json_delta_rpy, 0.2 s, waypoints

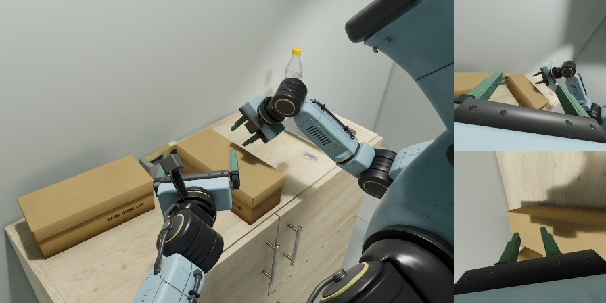R 576 -142 163, 61 8 -78, -77 -12 -62, 42. L 409 145 329, 72 -69 -11, -67 -72 15, 110. Camera -23 504 782, 56 -56 -61, -69 -72 2

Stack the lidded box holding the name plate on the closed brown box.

{"right": {"position": {"x": -0.5, "y": -96.9, "z": 33.7}, "rotation": {"roll": -0.3, "pitch": 2.0, "yaw": -4.3}, "grip": 0.50}, "left": {"position": {"x": 0.5, "y": -0.1, "z": -0.3}}}
